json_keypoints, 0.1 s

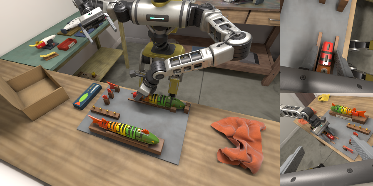R 331 -195 284, 47 71 -52, 74 -64 -22, 110. L 430 -5 34, -1 -49 -87, -100 2 0, 40. Base. Camera 899 217 595, -63 -29 -72, -34 94 -7
{"right": {"points": [274.8, -280.3, 346.2, 283.4, -152.9, 298.1, 379.0, -236.4, 269.8]}, "left": {"points": [431.7, 53.3, 138.5, 400.0, -4.8, 33.9, 460.4, -6.1, 33.8]}, "base": [0.0, 0.0, 0.000]}

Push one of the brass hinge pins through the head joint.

{"right": {"points": [280.0, -276.7, 343.2, 303.1, -162.5, 289.7, 369.2, -220.5, 270.4]}, "left": {"points": [431.8, 53.2, 144.6, 400.0, -4.8, 39.9, 460.4, -6.2, 39.8]}}
